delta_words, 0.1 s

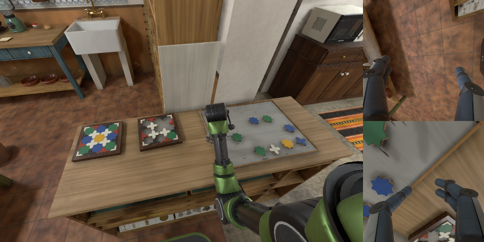R 163 634 484, -1 100 -1, -46 -1 -89, 46, tips 0 -32 145, 12 31 147, -12 31 146. L -508 849 -51, -44 90 4, 89 44 -9, 126, tips 0 75 145, 12 -74 147, -12 -74 146. Base. Head -12 47. Camera 1499, 0 73 68, 100 0 0

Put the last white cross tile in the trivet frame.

R right 98 down 1 near 14 tipnear 1 cw 16 tipright 1 close 1t500500500i500500500m500500500 L right 0t500500500i500500499m500500500 B500500500
